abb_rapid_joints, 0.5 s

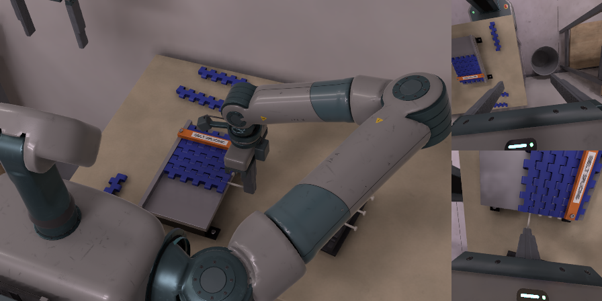R joints 103 31 -113 126 -90 71 2, 468 -119 60, 0 -1 -100, 100 0 0, 0. L joints -32 134 38 103 125 -80 36, 548 359 310, 0 0 -100, 0 100 0, 128. Torso joints 701. Base. Camera -318 -479 1215, 57 30 -76, 38 -92 -8
T_ROB_R: MoveAbsJ [103.4,31.4,-112.9,125.9,-89.8,70.9,1.9], vmax, fine, tool0;
T_ROB_R: g_MoveTo 0.0;
T_ROB_L: MoveAbsJ [-31.8,134.0,38.2,102.8,125.1,-80.4,36.0], vmax, fine, tool0;
T_ROB_L: g_MoveTo 128.0;
Set_torso [701.4];
Set_base [0.0,0.0,0.0];

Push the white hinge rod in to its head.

T_ROB_R: MoveAbsJ [103.0,25.6,-111.9,123.5,-89.0,70.3,5.2], vmax, fine, tool0;
T_ROB_L: MoveAbsJ [-31.7,134.0,38.3,102.8,125.2,-80.4,36.0], vmax, fine, tool0;
